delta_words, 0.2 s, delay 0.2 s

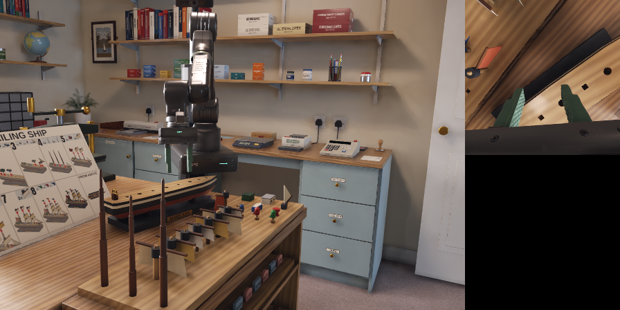R -152 249 1123, 6 98 -18, -95 0 -30, 50. Base. Camera 403, 0 18 98, 100 -3 0

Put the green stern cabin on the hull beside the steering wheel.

R right 84 down 9 away 57 tipaway 4 cw 16 tipleft 1 B500500500
